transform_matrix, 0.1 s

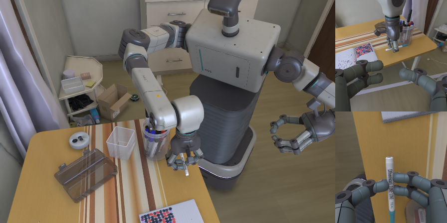R 684 90 762, 1 5 -100, 68 -73 -3, 4, tips 0 -11 128, 12 10 130, -12 10 130. L 587 296 943, 39 -76 -51, -91 -40 -10, 25, tips 0 22 129, 12 -20 130, -12 -20 130. Camera 1119 280 1412, -64 -39 -66, -54 84 3
right matrix: 0.729 0.684 0.010 0.684 0.683 -0.729 0.046 0.090 0.039 -0.027 -0.999 0.762; gripper: 0.004; thumb: 0.000 -0.011 0.128; index: 0.012 0.010 0.130; middle: -0.012 0.010 0.130
left matrix: 0.124 -0.912 0.390 0.587 -0.510 -0.396 -0.764 0.296 0.851 -0.104 -0.515 0.943; gripper: 0.025; thumb: 0.000 0.022 0.129; index: 0.012 -0.020 0.130; middle: -0.012 -0.020 0.130

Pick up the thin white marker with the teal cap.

right matrix: 0.773 0.633 0.044 0.689 0.622 -0.769 0.147 0.094 0.127 -0.087 -0.988 0.795; gripper: 0.000; thumb: 0.000 0.001 0.121; index: 0.012 -0.001 0.124; middle: -0.012 -0.001 0.124
left matrix: 0.249 -0.888 0.387 0.596 -0.468 -0.461 -0.754 0.272 0.848 0.006 -0.530 0.941; gripper: 0.024; thumb: 0.000 0.021 0.129
